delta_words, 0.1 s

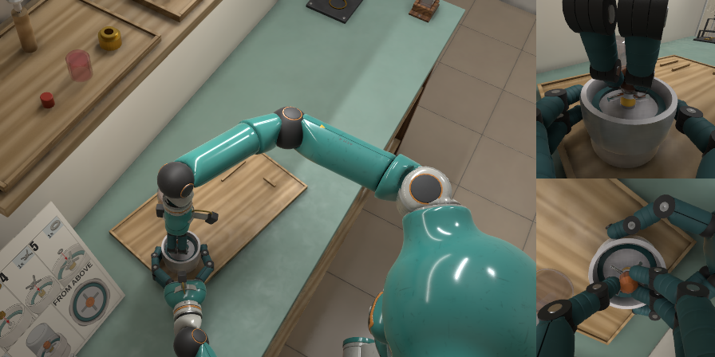R -89 1230 676, 2 100 -2, -8 -2 -100, 8, tips 0 -13 144, 12 12 146, -12 13 146. L -90 1268 666, -18 16 97, 98 -1 18, 84, tips 0 54 145, 12 -48 147, -12 -48 147. Base. Camera 1321, 7 82 57, 100 -9 0

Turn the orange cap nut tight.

R right 1 tipaway 1 cw 26 close 8t500521490i500483492m500483492 L right 0 close 15t500471498i500521498m500523498 B500500500
